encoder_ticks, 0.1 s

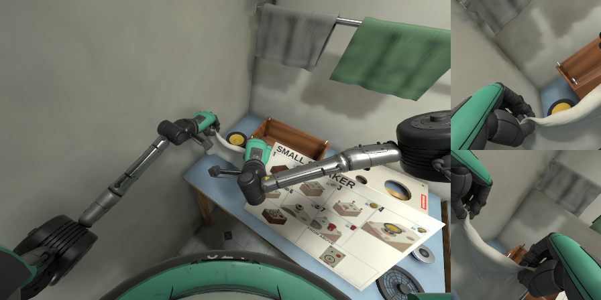R joints 76 32 -119 116 -5 -97 122, 457 -100 198, 54 -11 -83, 81 -22 55, 1, tips 16 41 123, 20 58 125, 4 57 124, -12 53 120, -27 54 109. L joints 24 24 -35 96 28 -40 5, 560 36 201, 35 -21 -91, -77 49 -41, 1, tips 16 -40 124, 23 -55 126, 4 -56 125, -12 -54 120, -28 -51 109. Torso joints 392. Base. Head 0 50. Camera 83 -11 669, 63 0 -77, 0 -100 -1
2913,2410,691,3371,1994,943,3436,1,16,41,123,20,58,125,4,57,124,-12,53,120,-27,54,109,2316,2319,1650,3142,2365,1596,2104,1,16,-40,124,23,-55,126,4,-56,125,-12,-54,120,-28,-51,109,392,0,0,2048,2047,2616

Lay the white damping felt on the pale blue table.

2911,2411,690,3365,1993,949,3437,0,18,63,112,20,43,120,4,50,121,-12,54,120,-27,54,109,2318,2316,1648,3135,2364,1599,2102,0,18,-66,111,20,-39,119,4,-49,122,-12,-54,120,-27,-51,109,392,0,0,2048,2047,2616
